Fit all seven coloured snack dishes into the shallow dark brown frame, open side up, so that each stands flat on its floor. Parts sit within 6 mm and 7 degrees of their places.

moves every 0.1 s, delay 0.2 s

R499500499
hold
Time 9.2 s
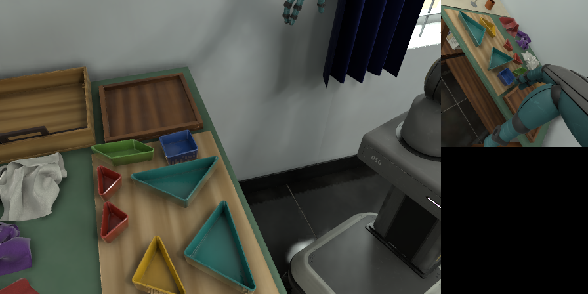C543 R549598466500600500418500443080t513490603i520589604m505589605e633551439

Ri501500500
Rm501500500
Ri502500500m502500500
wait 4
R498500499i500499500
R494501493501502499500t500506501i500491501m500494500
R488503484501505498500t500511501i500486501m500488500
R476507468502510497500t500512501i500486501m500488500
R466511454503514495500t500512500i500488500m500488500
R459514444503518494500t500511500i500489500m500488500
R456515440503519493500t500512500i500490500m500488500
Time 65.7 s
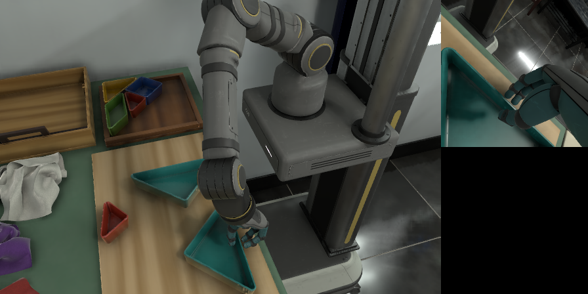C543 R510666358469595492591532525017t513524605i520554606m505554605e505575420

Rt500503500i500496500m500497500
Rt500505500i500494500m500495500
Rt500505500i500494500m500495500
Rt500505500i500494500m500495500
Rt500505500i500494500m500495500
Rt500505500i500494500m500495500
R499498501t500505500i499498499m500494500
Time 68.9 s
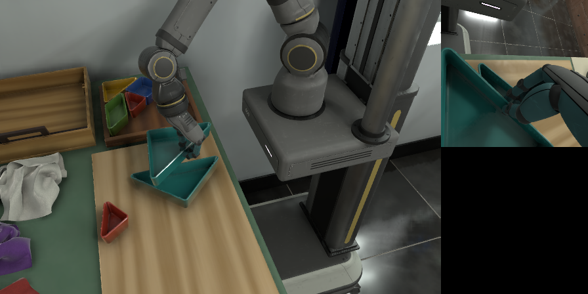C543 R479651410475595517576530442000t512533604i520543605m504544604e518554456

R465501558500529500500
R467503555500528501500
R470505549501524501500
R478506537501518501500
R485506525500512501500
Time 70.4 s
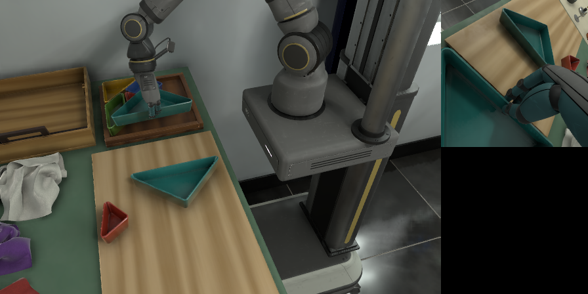C543 R456655448489595528525530408000t512533604i520543605m505544604e515557468

R498519501500500501500
R498517500
R499513500
R499509500
hold
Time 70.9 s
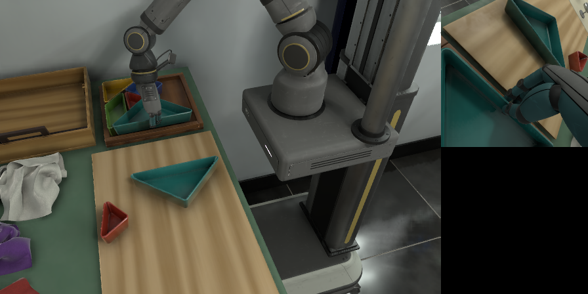C543 R456662448487595527524530408000t512533604i520543605m505544604e511560470

hold
hold
Rt502519492i498491496m500493497
Rt501500500i500499500m500499500
Rt500499500i500501500m500501500
Rt500499500i500502500m500502500
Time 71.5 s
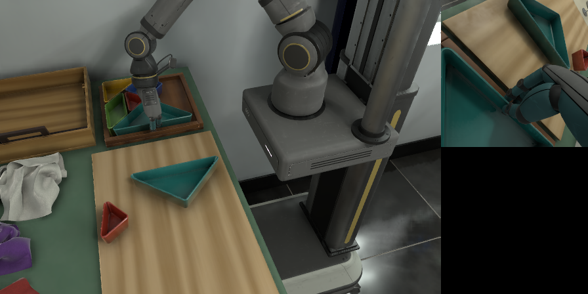C543 R455665448487595527524530408000t512533604i520544605m505544604e510561471

Rt500499499i500502499m500502499
Rt500498500i500503500m500503500
Rt500493500i499510500m500508501
Rt500494500i499508500m500507501
Rt500496500
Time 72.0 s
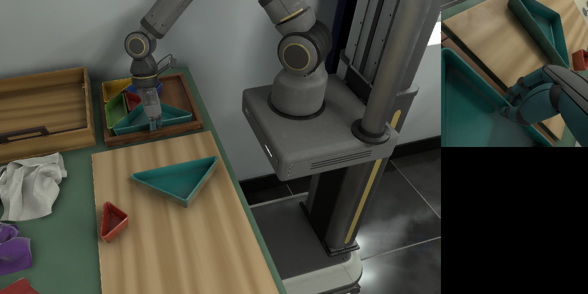C543 R455665448486595528524530408004t512530604i521546605m505546604e510561471

R500499500
R500495500
R500490500
R500483500m501501500
R499478499
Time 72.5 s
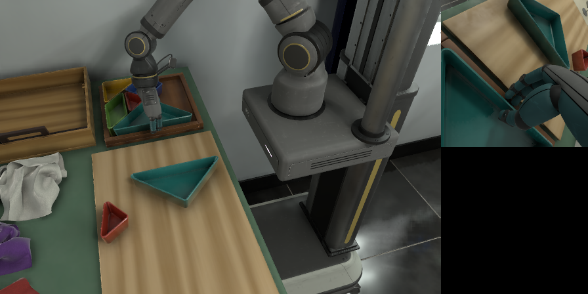C543 R455665448486595528524530408017t512524604i520554605m505554605e510561470

R497475493500505499500
R495475483499511499500
R491482465498522499500
R487489450497531499500
R484495439496538499500
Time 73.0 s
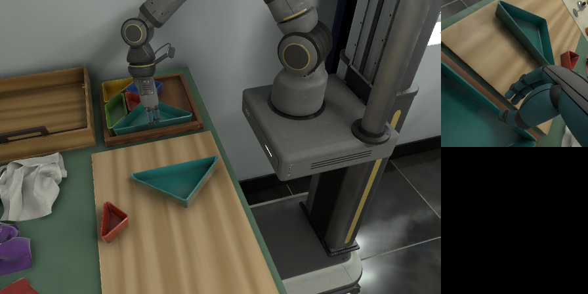C543 R455656445489595528519530406018t512524604i520554605m506555605e515557468

R483498434496541499500
R483499433496543500500
R483500433496543501500
R484499433495543502500
R484500433495543502500
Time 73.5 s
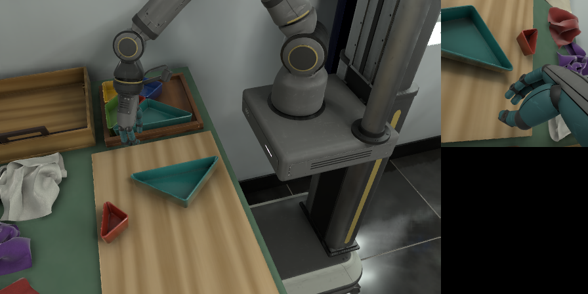C543 R449653419506597525466526410018t512524604i520554605m506555605e512557456

R484502433496543503500
R484504434496542503500
R485506438497540504500
R487509445498535504500
R490510458499527504500
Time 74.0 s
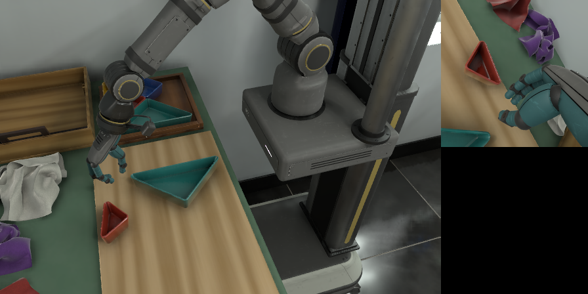C543 R442654388517598511416521450018t512524604i520554605m506555605e512561433

R494510473499518503500
R497507487
hold
R499501500500501501500
hold
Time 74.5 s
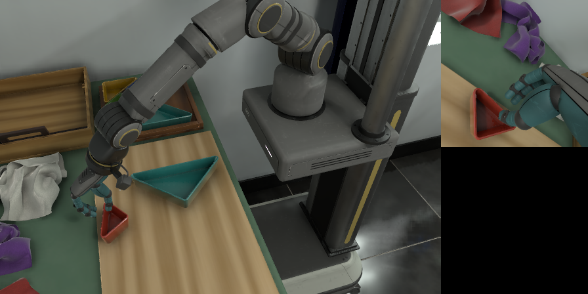C543 R439658370516599502402516485018t512524604i520554605m506555605e515571415

hold
R499506502
R499512503
R499518503
R499519502
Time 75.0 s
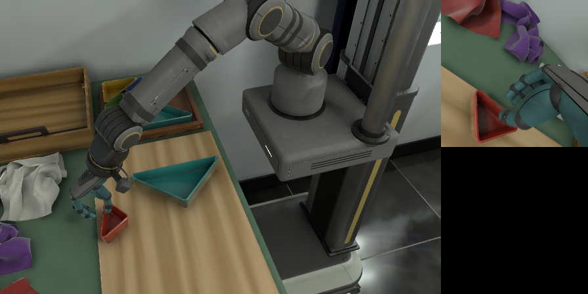C543 R439658370515599502402515486018t512524604i520554605m506555605e515571414

R500516501
R500511500
R500506501
hold
hold
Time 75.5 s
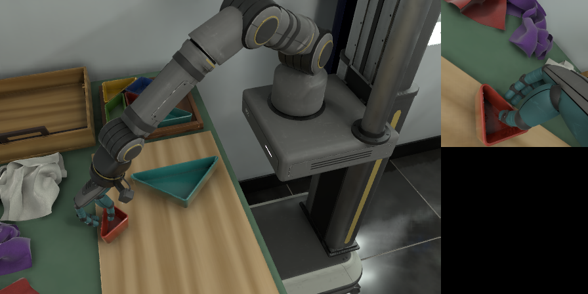C543 R438666371515599502402516486018t512524604i520554605m506555605e513574412

hold
Rt500503500i500498500m500497500
Rt500505500i500496500m500495500
Ri500495500
Rt500504500i500495500m500495500
Rt500504500i500495500m500495500
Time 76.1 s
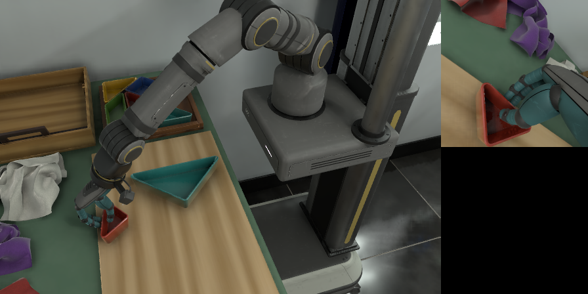C543 R438667371515599502402515486012t512527604i520552605m506551605e513575412

Rt500504500i500495500m500495500
Rt500504500i500495500m500495500
Rt500505500i500495500m500495500
Rt501504499i500498499m499498499
Rt501510496i499496498m499496497
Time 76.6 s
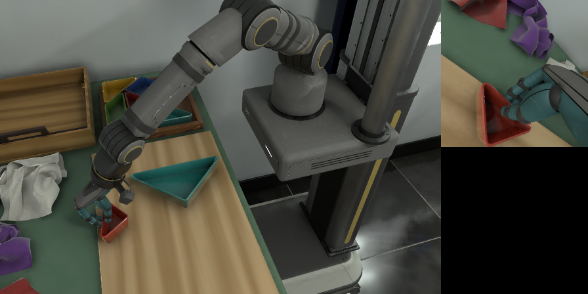C543 R438666371515599502402515486002t512531605i520545606m506545606e513575412

Rt502516493i498493496m499493495
Rt502517493
R500498500t502518493i498492496m499491496
R500494500
R500487501
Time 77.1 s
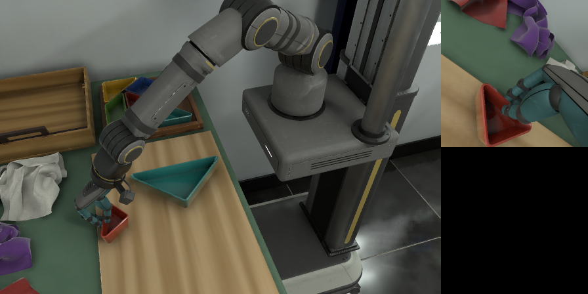C543 R438667371515599502402515486000t513533604i520544605m506544605e513575412

R500478501
R500472501
R499472501
R499477501
R499486501
